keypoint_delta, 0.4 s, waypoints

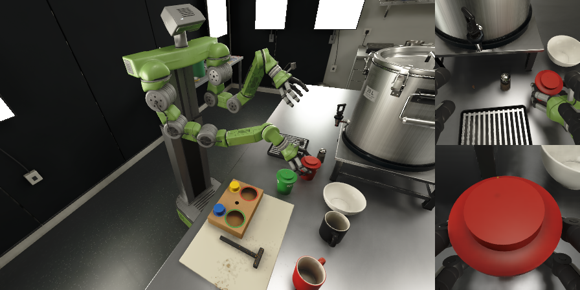R 379 689 687, 70 62 -35, -45 0 -89, 72, tips 18 -47 147, 18 42 146, -18 36 146, -18 -38 146. L 355 412 877, 63 61 -48, -60 -1 -80, 110, tips 18 63 147, 18 -63 147, -18 -63 147, -18 63 147. Base. Camera 751, -5 60 79, 100 8 0

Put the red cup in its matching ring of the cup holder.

R500495501491501483506500515t500512499i500480497m500485497r500517497 L500500500497500496503500503t500500500i500500500m500500500r500500500 B500501500
